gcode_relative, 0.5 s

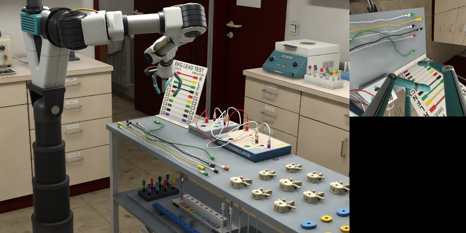R 581 30 162, 32 42 -85, 68 53 51, 75, tips 0 53 154, 34 20 200, -34 20 200. Base. Camera -838 -1829 763, 60 75 -28, 79 -62 2

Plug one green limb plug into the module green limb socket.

G91 G1 X9.9 Y11.7 Z-0.1 A-8.2 B14.4 C-27.4 S75.3
